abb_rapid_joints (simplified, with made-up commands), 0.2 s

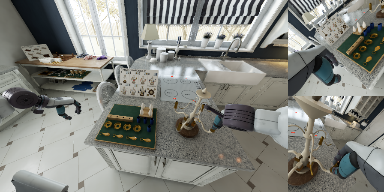R joints 114 67 -122 135 41 -85 117, 537 -323 200, 8 2 -100, 76 -65 5, 9, tips 22 44 152, 31 73 154, 6 75 153. L joints 121 112 -118 122 82 -51 -4, 427 559 202, 0 0 -100, -96 26 0, 34, tips 21 -31 153, 30 -85 155, 6 -85 155. Torso joints 556. Base. Head 13 40. Camera 128 18 697, 75 17 -64, 22 -98 0
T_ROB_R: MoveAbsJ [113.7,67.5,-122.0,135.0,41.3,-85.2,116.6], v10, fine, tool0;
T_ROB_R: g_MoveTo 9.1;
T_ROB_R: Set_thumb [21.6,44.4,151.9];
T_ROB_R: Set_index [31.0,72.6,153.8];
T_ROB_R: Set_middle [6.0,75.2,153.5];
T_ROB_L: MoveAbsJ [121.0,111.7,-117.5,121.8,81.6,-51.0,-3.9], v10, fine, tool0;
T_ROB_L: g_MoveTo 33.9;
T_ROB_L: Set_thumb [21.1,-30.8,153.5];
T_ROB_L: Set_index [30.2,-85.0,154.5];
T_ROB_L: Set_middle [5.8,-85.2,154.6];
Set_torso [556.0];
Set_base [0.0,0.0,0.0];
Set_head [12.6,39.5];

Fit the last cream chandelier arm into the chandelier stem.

T_ROB_R: MoveAbsJ [113.1,67.5,-122.1,134.8,40.7,-84.9,116.9], v30, fine, tool0;
T_ROB_R: g_MoveTo 0.0;
T_ROB_R: Set_thumb [24.6,65.5,144.9];
T_ROB_R: Set_index [29.4,58.2,148.2];
T_ROB_R: Set_middle [6.5,66.7,150.1];
T_ROB_L: g_MoveTo 34.4;
T_ROB_L: Set_thumb [21.2,-30.8,153.5];
T_ROB_L: Set_index [30.1,-84.5,154.6];
T_ROB_L: Set_middle [5.9,-85.7,154.7];
Set_base [-0.1,0.1,0.0];
Set_head [12.4,39.5];
